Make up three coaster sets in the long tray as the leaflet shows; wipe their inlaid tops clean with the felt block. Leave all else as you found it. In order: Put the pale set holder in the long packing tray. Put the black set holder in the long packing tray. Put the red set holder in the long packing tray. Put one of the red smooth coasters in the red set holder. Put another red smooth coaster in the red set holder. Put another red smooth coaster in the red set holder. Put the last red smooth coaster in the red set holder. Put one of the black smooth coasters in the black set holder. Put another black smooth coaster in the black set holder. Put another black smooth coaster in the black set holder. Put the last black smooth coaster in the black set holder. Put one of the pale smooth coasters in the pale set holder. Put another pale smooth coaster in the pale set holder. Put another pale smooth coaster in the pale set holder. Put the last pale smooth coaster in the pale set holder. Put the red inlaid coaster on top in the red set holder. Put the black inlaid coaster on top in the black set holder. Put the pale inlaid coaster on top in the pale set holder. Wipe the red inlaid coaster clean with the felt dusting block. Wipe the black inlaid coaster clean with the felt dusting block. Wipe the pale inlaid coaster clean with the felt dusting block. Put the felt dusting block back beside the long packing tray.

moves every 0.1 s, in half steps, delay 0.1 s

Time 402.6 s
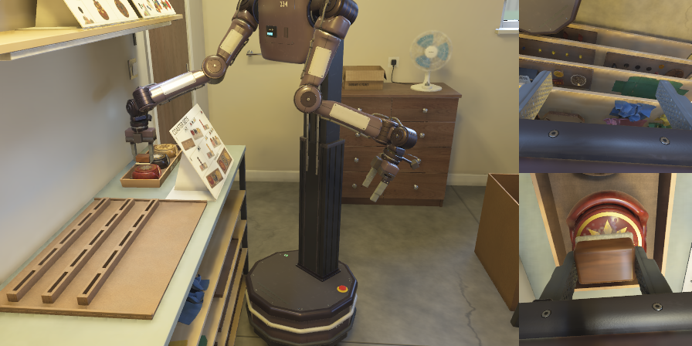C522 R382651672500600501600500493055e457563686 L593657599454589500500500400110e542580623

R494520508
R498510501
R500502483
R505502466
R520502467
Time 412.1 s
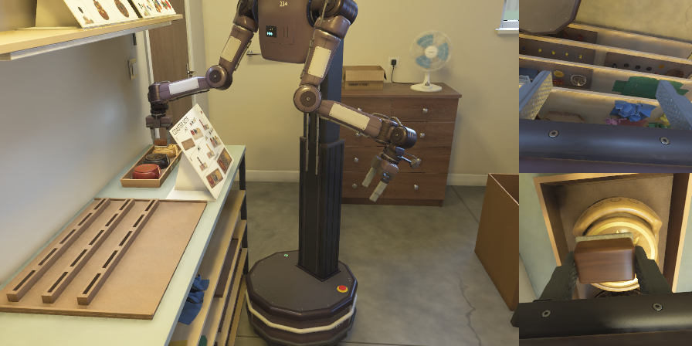C522 R385655740500600500600500493055e460576711 L593657599454589500500500400110e542580623

R521502465
R538502480
R540502505
R533502527
R510502539
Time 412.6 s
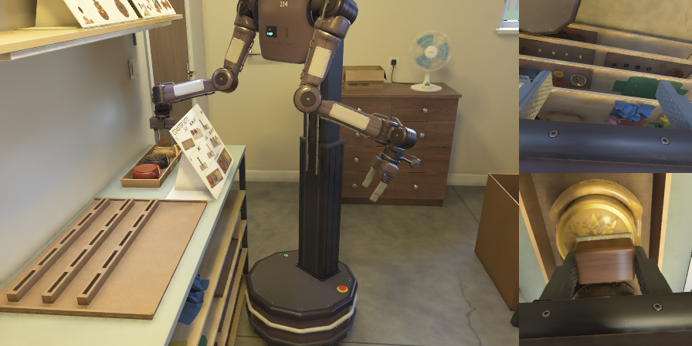C522 R392655736499600500600501493055e466578708 L593657599454589500500500400110e542580623

R486502537
R468502518
R464502494
R476502475
R495502462
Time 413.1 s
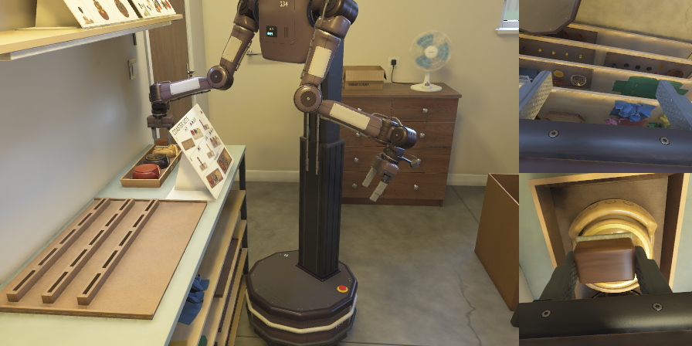C522 R386655740500600500600500493055e460576711 L593657599454589500500500400110e542580623

R521502465
R539502480
R542502504
R533502527e524514513
R509502537
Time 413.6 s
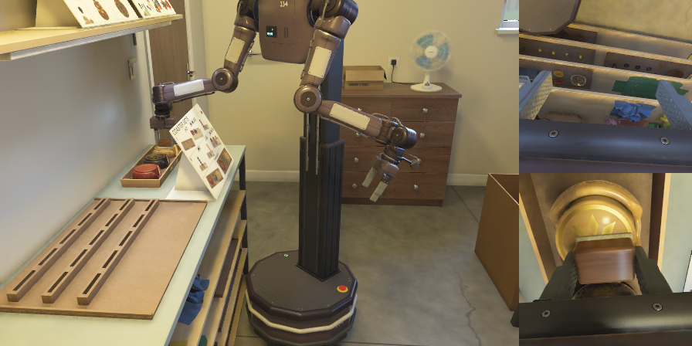C522 R392655736499600500600501493055e466578708 L593657599454589500500500400110e542580623

R485502535
R468502518
R464502496
R476502475
R495502462
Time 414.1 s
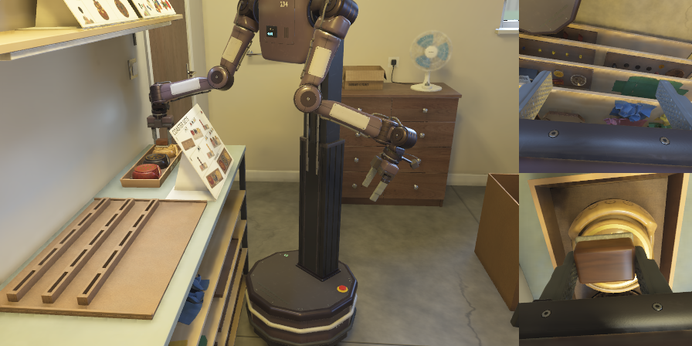C522 R386655740500600500600500493055e461577712 L593657599454589500500500400110e542580623

R521502465
R539502478
R542502504
R534498524
R521482522
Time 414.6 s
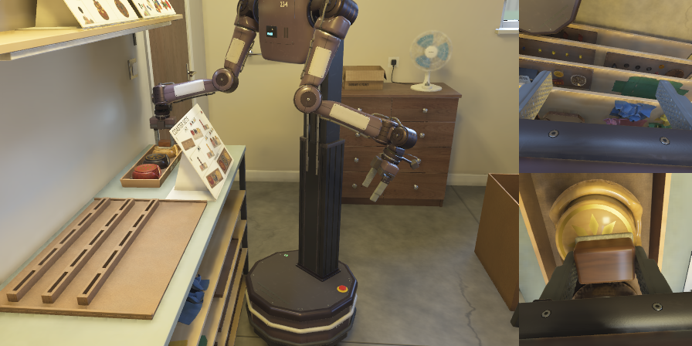C522 R392655736499600500600501493055e466578708 L593657599454589500500500400110e542580623

R507468508
R503474501
hold
hold
hold
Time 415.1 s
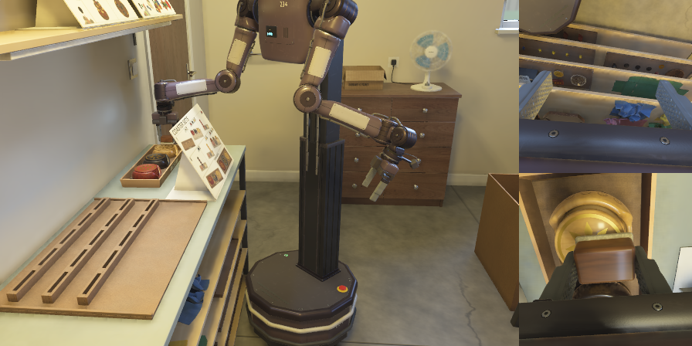C522 R393651738500600500600500493055e468580711 L593657599454589500500500400110e542580623

hold
hold
R501498502
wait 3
R501500521
R496500544500502500500
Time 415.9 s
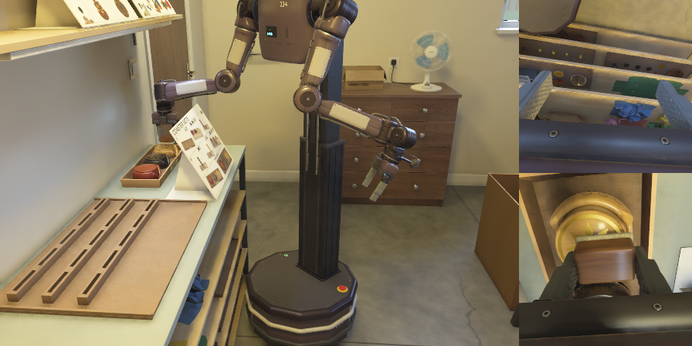C522 R393651738500600500600500493055e468580711 L593657599454589500500500400110e542580623

R493500575500504500500
R488498598500504500500
R489500608500504500500
R491500605500504500500
R493498581501504502500
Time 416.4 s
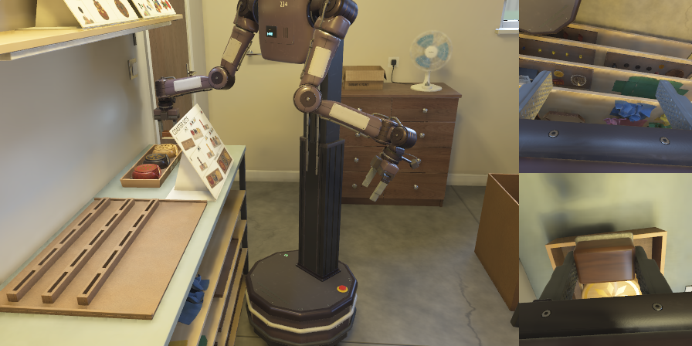C522 R390652762501600500599499489055e461578720 L593657599454589500500500400110e542580623

R495496553
R500496523
R502496506
hold
hold
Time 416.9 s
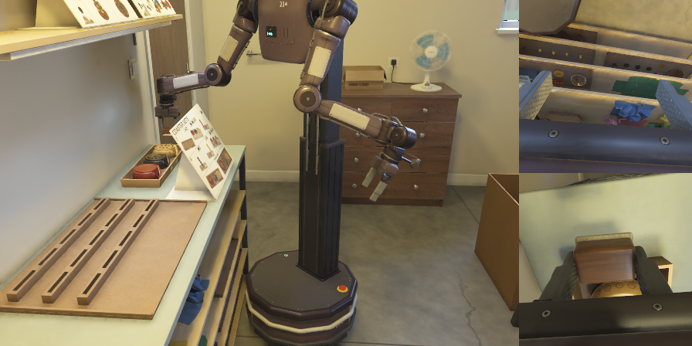C522 R389651772500600500599500488055e457575726 L593657599454589500500500400110e542580623

R503512501
R503530501
R503550501500500500500
R502566499
R501558497
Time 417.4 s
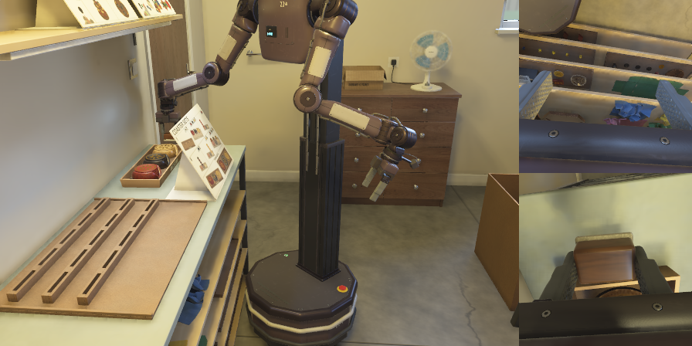C522 R389660772500600500599500488055e455574726 L593657599454589500500500400110e542580623

R502540499
R502522499
R502510499500500500524
hold
hold
